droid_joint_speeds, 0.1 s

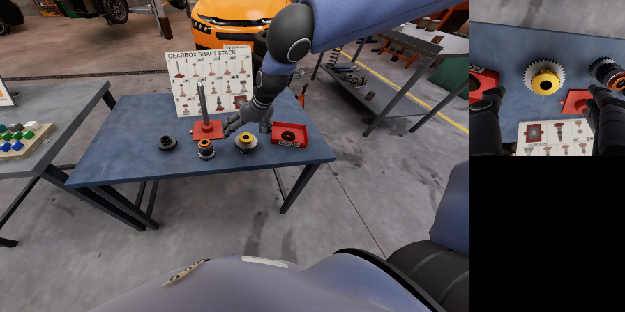R joints 126 36 -113 139 -63 -3 96, 598 -89 106, 34 14 -93, -10 99 11, 152, tips 0 -90 177, 15 88 179, -15 88 179. Torso joints 495. Base. Camera 131 -9 525, 63 -4 -77, -6 -100 0

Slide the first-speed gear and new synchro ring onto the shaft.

[-0.18, -0.08, -0.22, 0.01, 0.14, -0.34, -0.01, 0.11, 0.000, 0.000, 0.000, 0.000, 0.000, 0.000, 0.000, -0.015, -0.006, 0.005, 0.000, 0.000, 0.00]
